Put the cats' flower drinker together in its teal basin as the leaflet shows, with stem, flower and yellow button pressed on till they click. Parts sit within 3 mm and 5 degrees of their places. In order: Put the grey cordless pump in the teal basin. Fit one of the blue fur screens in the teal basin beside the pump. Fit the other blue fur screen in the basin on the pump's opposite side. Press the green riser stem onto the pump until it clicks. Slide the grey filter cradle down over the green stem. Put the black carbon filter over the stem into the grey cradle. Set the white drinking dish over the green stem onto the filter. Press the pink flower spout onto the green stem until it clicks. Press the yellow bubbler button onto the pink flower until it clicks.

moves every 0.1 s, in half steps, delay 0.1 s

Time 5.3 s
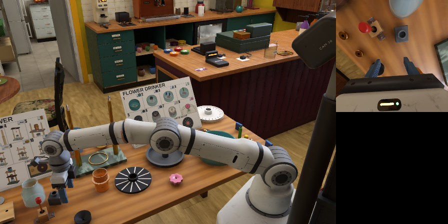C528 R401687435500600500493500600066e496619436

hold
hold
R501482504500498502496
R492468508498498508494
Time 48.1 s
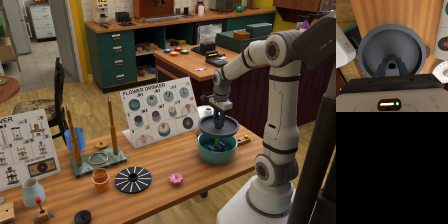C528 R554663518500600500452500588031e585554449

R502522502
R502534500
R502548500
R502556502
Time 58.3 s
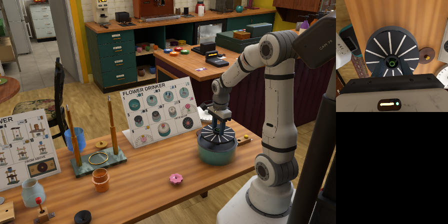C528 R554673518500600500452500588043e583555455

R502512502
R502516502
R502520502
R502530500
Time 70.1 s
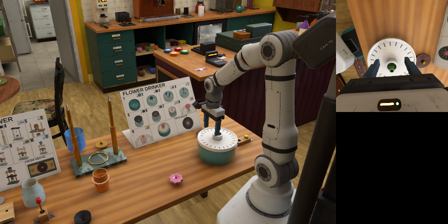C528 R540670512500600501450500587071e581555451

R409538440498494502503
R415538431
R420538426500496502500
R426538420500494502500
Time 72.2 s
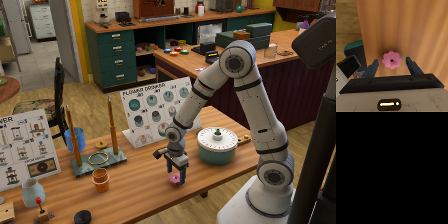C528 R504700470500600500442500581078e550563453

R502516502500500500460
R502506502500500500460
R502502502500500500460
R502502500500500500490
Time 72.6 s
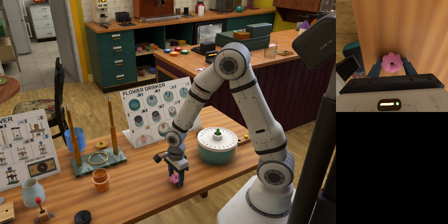C528 R504703470500600500442500581057e548564453

R502502500500500502490
R502502500500500502490
R502502502
hold
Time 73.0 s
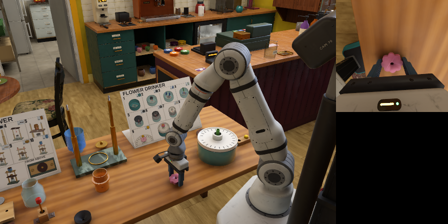C528 R504703470499600500442499581057e549564453

hold
R502484502
R505466507
R513446525
R524440548498502500500
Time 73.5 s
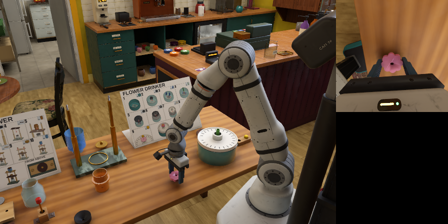C528 R505697471499600500442499581057e554561452

R533440569498504498500
R541446581500504498500
R548450585500504498500
R555450582500506500500
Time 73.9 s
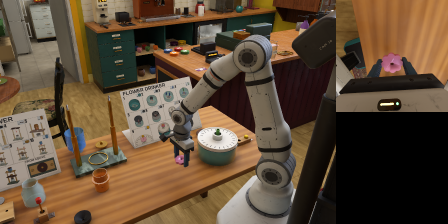C528 R512685486500600499444500583057e566557453

R560450577
R563450574502504498500
R568450571502506498500
R571450567500506498500
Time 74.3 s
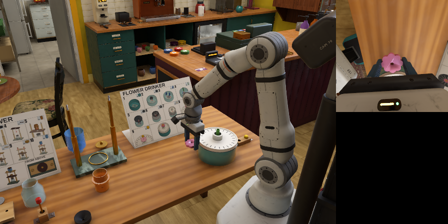C528 R525674501499600500447500585057e575555451

R576450560500504498500
R579450557500504498500
R583450552500506498500
R586454546
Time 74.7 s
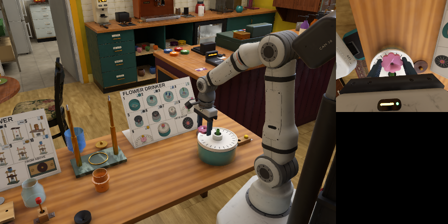C528 R540663512499600500450500587057e583554448

R579474539500504498500
R567500532
R541524520500502498500
R516532510
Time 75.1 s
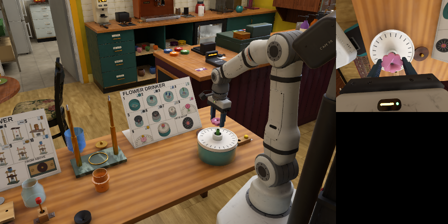C528 R553661518500600500452500588057e586554447

R503524503
hold
hold
hold
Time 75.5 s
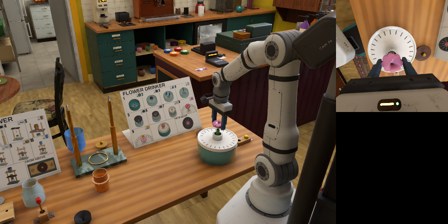C528 R554664518500600500452500588057e585554449

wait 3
R502508502
R500514502
R500516502
R502516502
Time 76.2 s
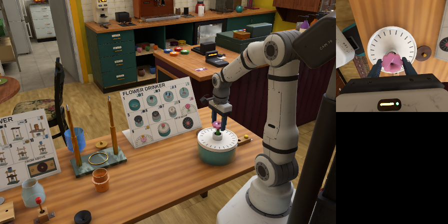C528 R553666518500600500452500588057e585554450

R502516502
R502518502
R502520502
R502520502
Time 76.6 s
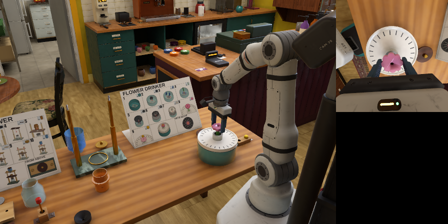C528 R554669518500600500452500588057e584554452

hold
R502506500
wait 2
R502510500
R502514500
R502518500
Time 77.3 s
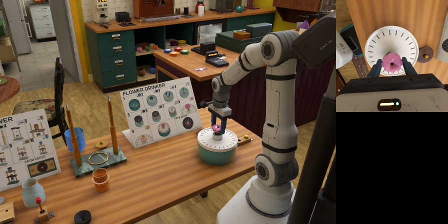C528 R554670518500600501452500588057e583554453

R502520500
R502520500
hold
R502514502
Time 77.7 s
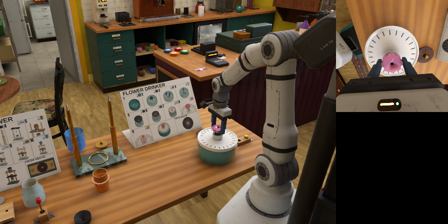C528 R554670518500600500452500588057e583554453

R502508500
R502502500
R502498500
hold
hold
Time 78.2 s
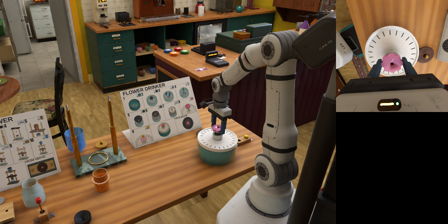C528 R554670518500600500452500588057e584554452

R502504502
R502506502
R502506502
hold
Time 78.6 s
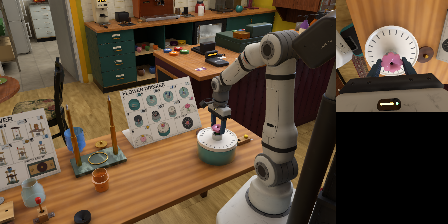C528 R554670518500600500452500588057e583554453

hold
R502504502500500502510
R502504502500500502509
hold
hold
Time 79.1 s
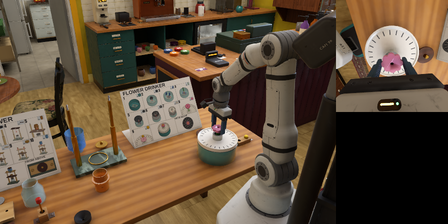C528 R554670518500600500452500588064e584554453

hold
hold
R502494500
R502476500
R511456507500500500480
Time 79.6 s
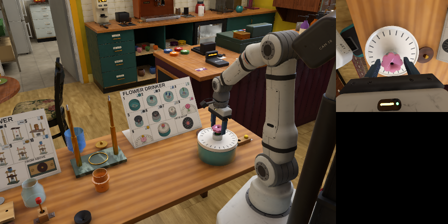C528 R554668518500600500452500588066e584554451

R525442518
R546460533500500500478
R568502544
R580540553
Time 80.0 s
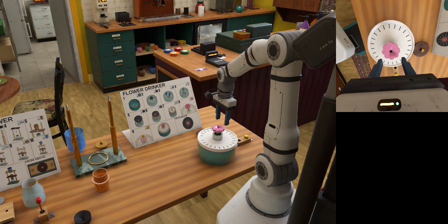C528 R562661523499600500452499588044e587554449

R584554556
R584558556
R582558556
R582558556
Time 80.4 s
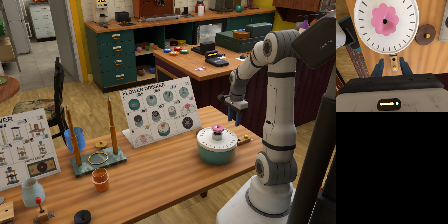C528 R579671534499600500452500588044e588557463

R582558554
R577560550
R568564544
R548560533500498498500
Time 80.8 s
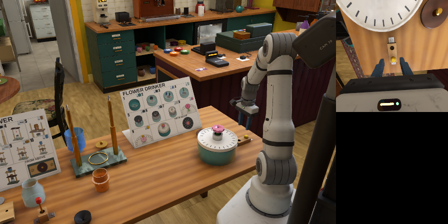C528 R594683543499600500452500588044e593562477

R527552518
R510536509
hold
R502506502
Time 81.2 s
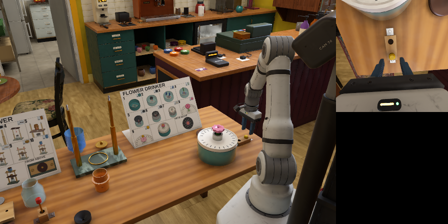C528 R597690545500600500451500587044e595565484

hold
hold
hold
R500520502
R498536502
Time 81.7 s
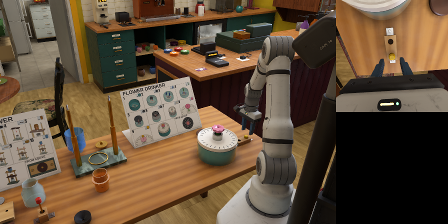C528 R597690546500600500451500587044e595566484

R498544500
R500536500500500500460
R500526500500500500460
R500516502500500500460
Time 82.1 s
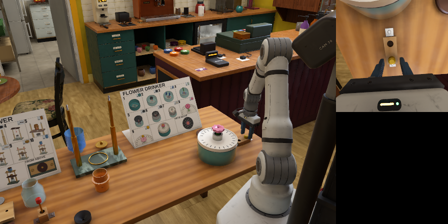C528 R597698545500600500451500587044e595568489

R500506502500500502460
hold
R504502501500500500500
hold
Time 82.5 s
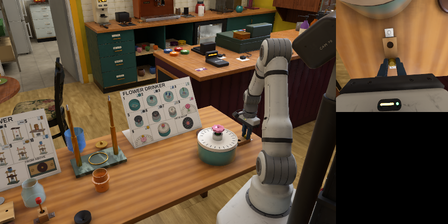C528 R596699545499600500451500587020e595569489

hold
hold
R500484502
R496462499
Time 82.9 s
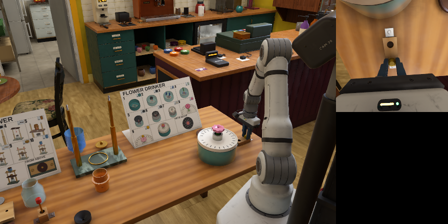C528 R597698545500600500451500587020e595568488

R482440488
R463430475
R442428464
R430432455
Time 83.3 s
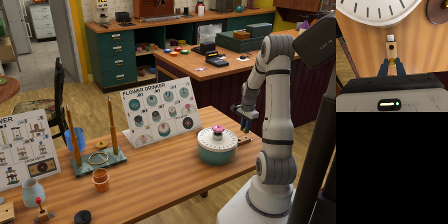C528 R589684541500600501451500587020e591561476

R427436453
R425436452498502502500
R425434452
R423434452
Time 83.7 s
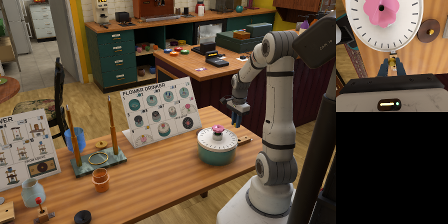C528 R574670531500600500452500588020e587556460

R425434450
R425440452
R430458455
R439482462
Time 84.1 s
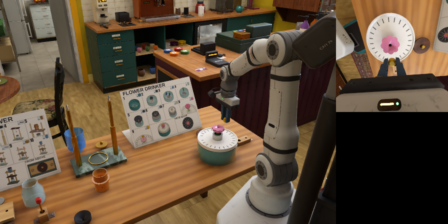C528 R559658521500600500452500588020e587553447

R462510477
R485528493
R498526502
R502514502
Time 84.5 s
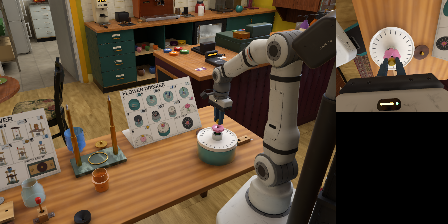C528 R554661518500600499452501588020e586554447

R502504502502500500500
hold
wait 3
R502506502
R500512502
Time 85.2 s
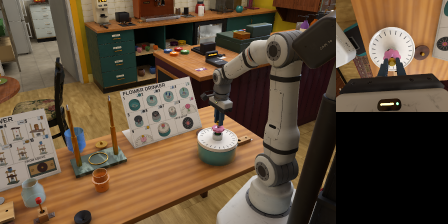C528 R554661518500600500452500588020e586554447

R500514502
R502514500
R502518500
R502522502
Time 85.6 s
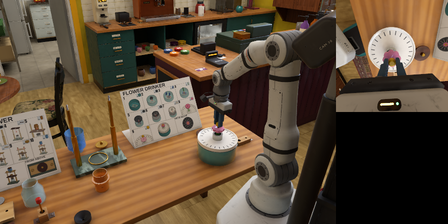C528 R553663518500600500452500588020e585554449

R502522502
R502524502
R502520502
hold
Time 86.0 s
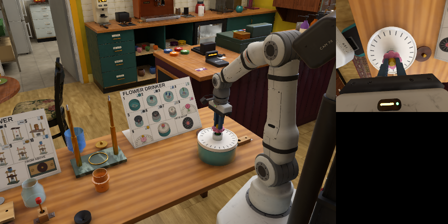C528 R553666518500600500452499588020e585554450

R502512502
R502508502
R502504502
R502500502
R502498502
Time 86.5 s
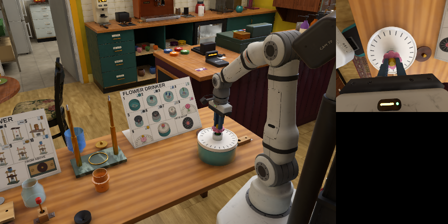C528 R553666518500600500452500588020e585554450

hold
hold
hold
R502504500
R502506500500500500510
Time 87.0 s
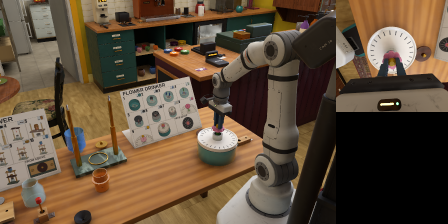C528 R553665518500600500452500588020e585554450

hold
R502504502
hold
R502500502500500500515
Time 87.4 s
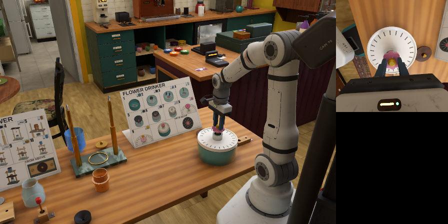C528 R553666518500600500452500588030e585554450

R502484502
R502462500500500500519
R505434497
R507416489498500500513
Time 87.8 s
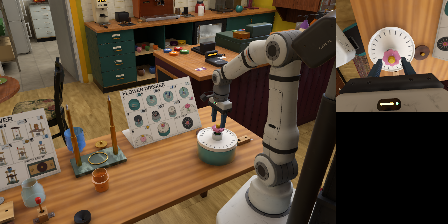C528 R554658517500600500452500588058e586553445

R511408480
R514416473500500500503
R516436473
R513458480
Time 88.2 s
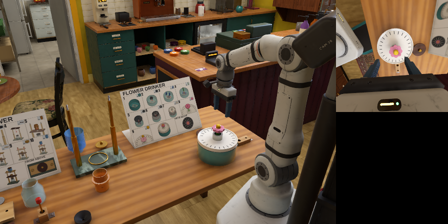C528 R556641512500600501452499588070e591553433

R508482492
hold
hold
hold
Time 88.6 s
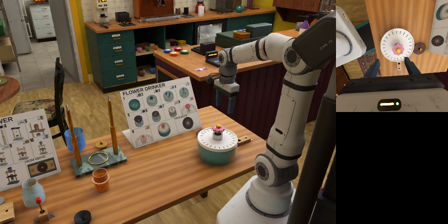C528 R557638511500600500452500588070e592553431

R500502502
hold
hold
hold
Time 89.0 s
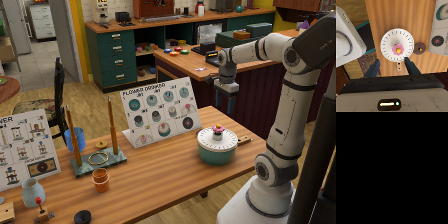C528 R556638511500600500452500588070e592553431

hold
hold
hold
hold
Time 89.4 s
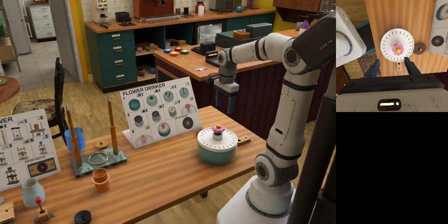C528 R556638511500600500452500588070e592553431

hold
hold
hold
hold
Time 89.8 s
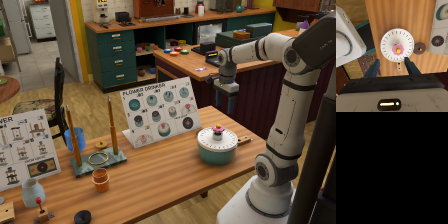C528 R556638511500600500452500588070e592553431

done
